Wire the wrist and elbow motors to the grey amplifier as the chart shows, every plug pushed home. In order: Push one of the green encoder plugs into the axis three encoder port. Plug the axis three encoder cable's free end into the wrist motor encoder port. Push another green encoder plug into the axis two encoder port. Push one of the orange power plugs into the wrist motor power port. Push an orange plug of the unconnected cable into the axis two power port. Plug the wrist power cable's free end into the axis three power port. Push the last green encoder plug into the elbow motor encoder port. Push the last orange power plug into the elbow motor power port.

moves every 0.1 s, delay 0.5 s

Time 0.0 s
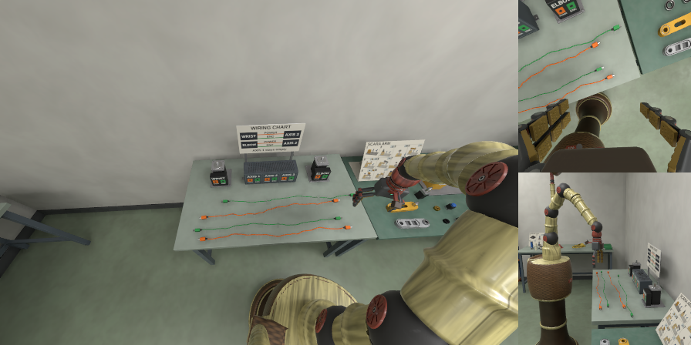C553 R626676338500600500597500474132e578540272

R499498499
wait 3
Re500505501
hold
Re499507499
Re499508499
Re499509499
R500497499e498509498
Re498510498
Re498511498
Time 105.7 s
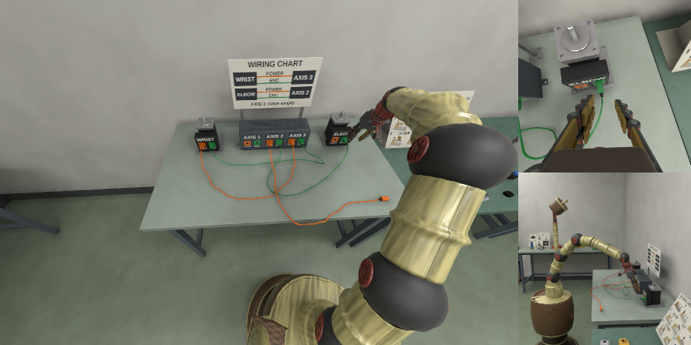C553 R620641412505593537599501486042e577549294

R509492472499519500500
R509495472499519501500
R509497472499519501500
R509499472499519500500
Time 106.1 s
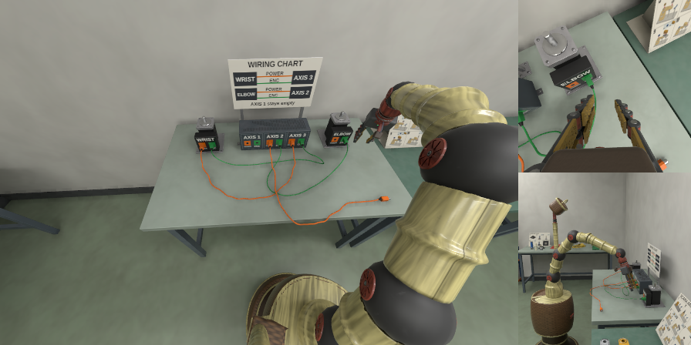C553 R623634403514593534591501459042e573543287

R509500471499519500500
R509501472499519500500
R509504472499518501500
R509505473499518501500
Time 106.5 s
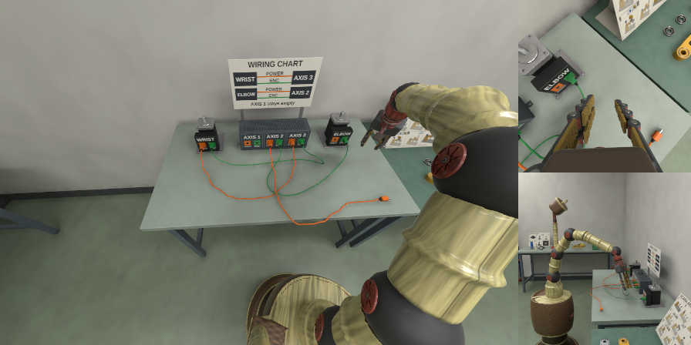C553 R626632391522594528576502435042e571539280

R509507473499519501500
R509509474499519500500
R509510475499519500500
R507511477499518500500
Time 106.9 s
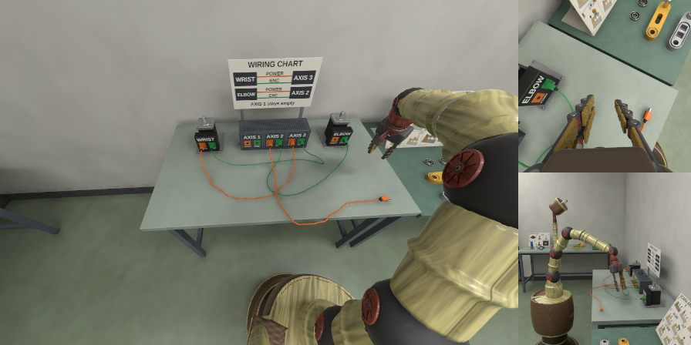C553 R630633380528594520555501416042e569536275

R506510480499515500500
R504509486499511500500
R502505491499507500500
hold
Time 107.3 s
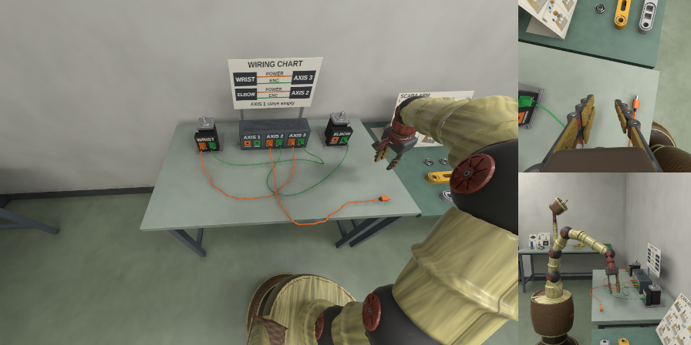C553 R634637369531594511529501404042e569535272

R500499498500501500500
hold
hold
R499505492
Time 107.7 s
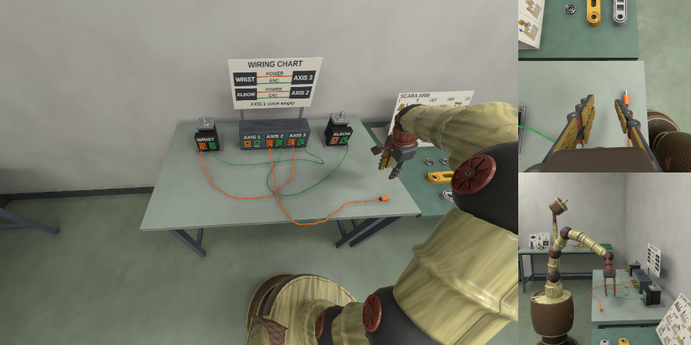C553 R637642362533594503509500400042e570536272

R498513483
R497523472500499500500
R496529465
R497532468
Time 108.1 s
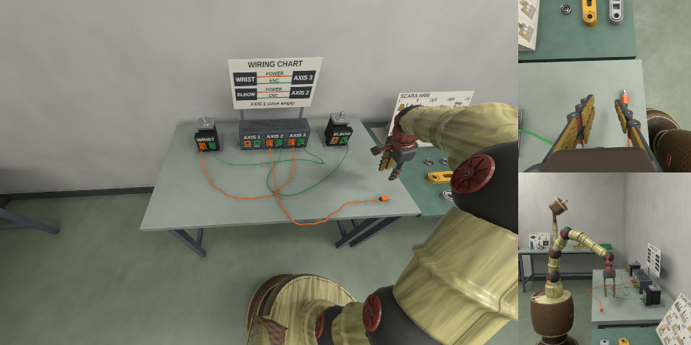C553 R637642361533594503508500400042e570536272

R499531476
R501525487
R501517496
R501508499500499500500
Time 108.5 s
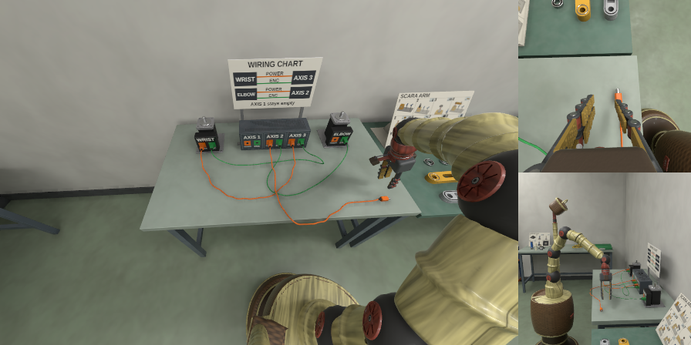C553 R636650353533594503508500400042e570535269

hold
hold
hold
R501503500500500500492
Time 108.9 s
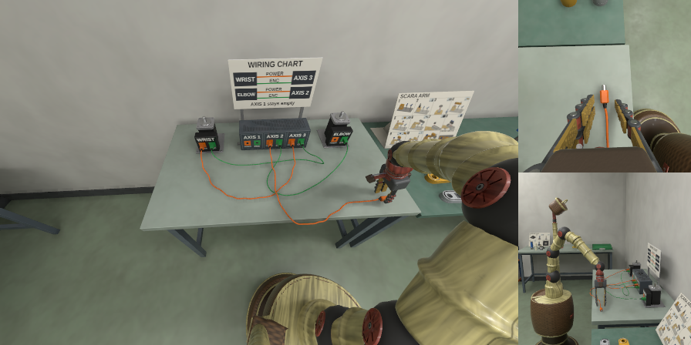C553 R636662345533595503508500400042e570536268

R502507500500500501486
R502507499
R502503499
R501500499
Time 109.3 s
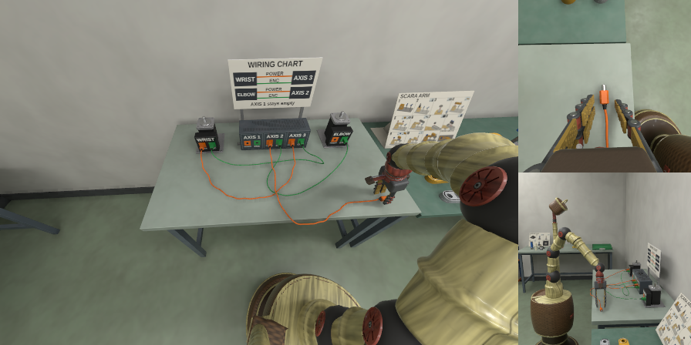C553 R636664344533595503509500400042e571537269

hold
R500499499500500499472
hold
hold
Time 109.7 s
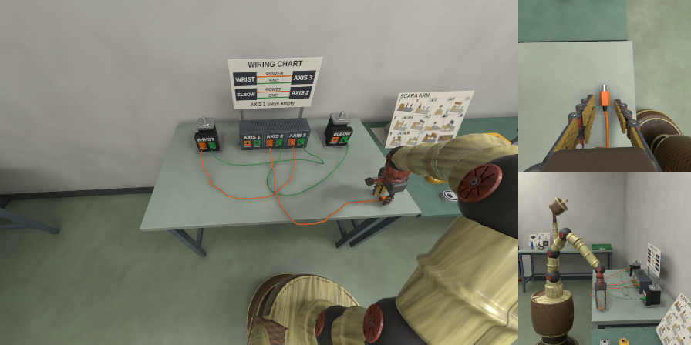C553 R637667345532595503509500400038e572538270

hold
hold
hold
hold
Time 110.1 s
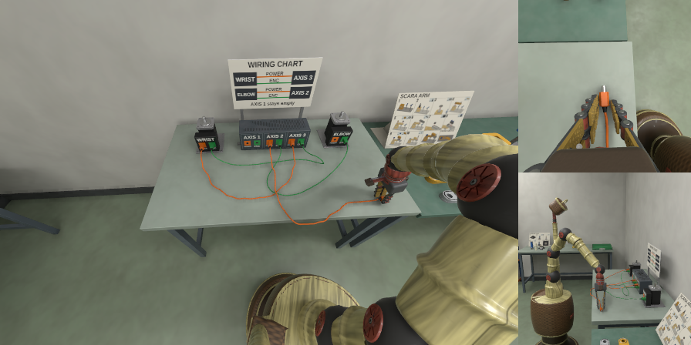C553 R637667345532595503509500400022e572538270

hold
R498494500
R496489500500499500500
R494481502500496500500
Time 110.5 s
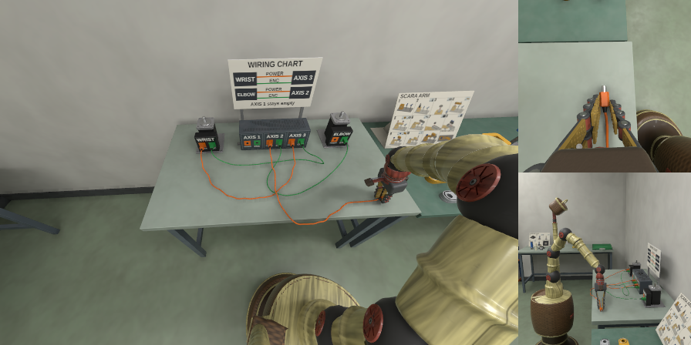C553 R637667345532595503509500400019e572538270

R492474505500492500500
R491470511500487501500
R489470516500483501500
R488473521500482500500
R487476525500481500500
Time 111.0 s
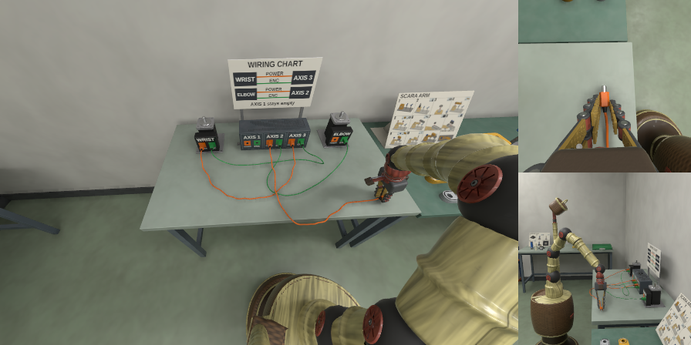C553 R636665345532595503510500400019e571537269

R485481529500480500500
R485484531501480501500
R485488531501481501500
R485490532501481500500
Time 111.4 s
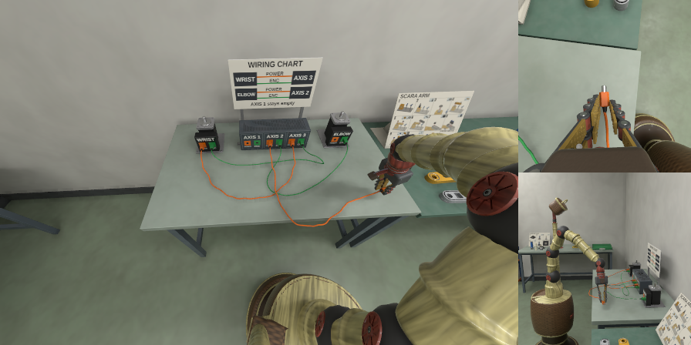C553 R633654350531595509528500404019e568534265

R484494532500480500500
R485496533501480500500
R485499533501480500500
R486501533501480500500
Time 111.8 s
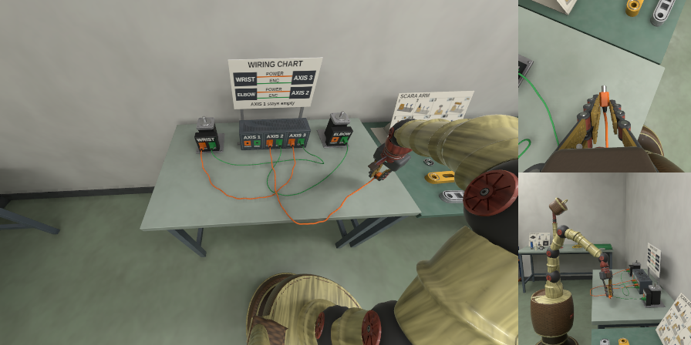C553 R627646362527595517554500416019e566533265

R486503534501481501500
R486505534501481501500
R487507533501480500500
R488508532501480500500
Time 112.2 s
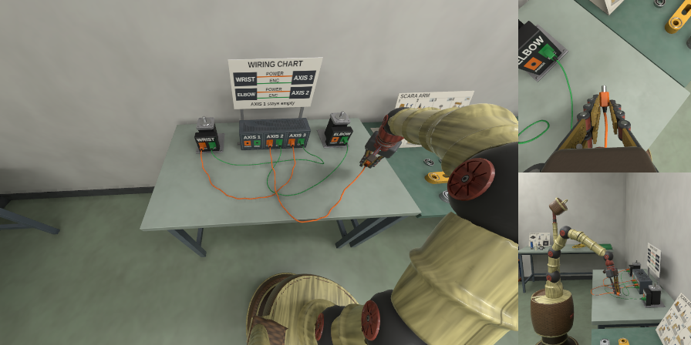C553 R620643376521595524576499435019e567535271

R489510531501481500500
R490512530501482501500
R491513527501483501500
R493513523501485500500
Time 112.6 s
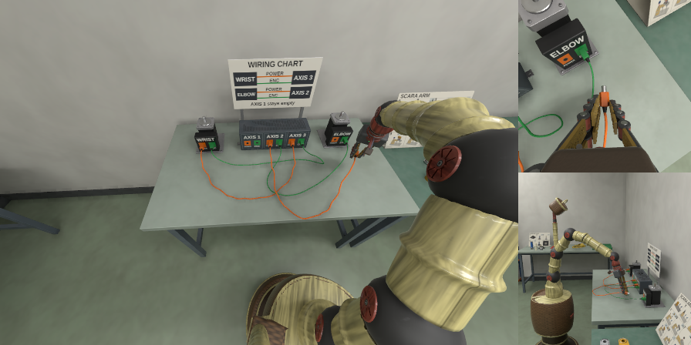C553 R614645391513595529592500460019e569539280

R496509516501489500500
R498505509501493500500
R500501503
R500500499
